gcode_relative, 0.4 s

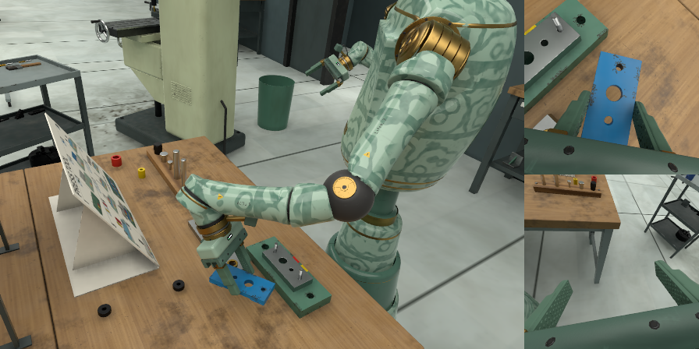R 272 -483 238, 74 35 -57, 62 -70 37, 110. L 319 453 77, -49 11 -86, 23 97 0, 56. Base. Camera 200 1022 699, 14 -84 -52, -97 -21 8

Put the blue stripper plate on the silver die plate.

T2 G91 G1 X-5.2 Y-6.6 Z2.3 A0.2 B0.2 C21.5 S46.9
